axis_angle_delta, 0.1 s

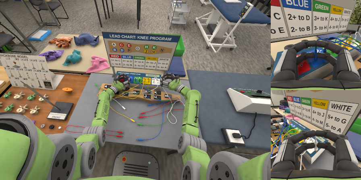R 682 -140 922, 73 66 -18, 68 -73 11, 0, tips 18 -6 130, 18 5 131, -18 10 129, -18 -10 129. L 699 143 874, 87 -50 0, -50 -87 0, 0, tips 18 6 131, 18 -4 131, -18 -10 130, -18 10 130. Base. Camera 106 8 1541, 57 6 -82, 11 -99 0

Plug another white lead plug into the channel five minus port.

right position: 1.2 2.3 -1.0; rotation: 0.78 -0.31 -0.54 11.9; thumb: 0.0 1.7 -1.5; index: 0.0 -2.8 -2.4; middle: 0.0 -2.6 -1.9; ring: 0.0 2.5 -1.9
left position: 0.0 0.0 0.0; thumb: 0.0 -1.8 -1.5; index: 0.0 2.8 -2.4; middle: 0.0 2.7 -2.0; ring: 0.0 -2.6 -2.0
base: 0.0 0.0 0.0
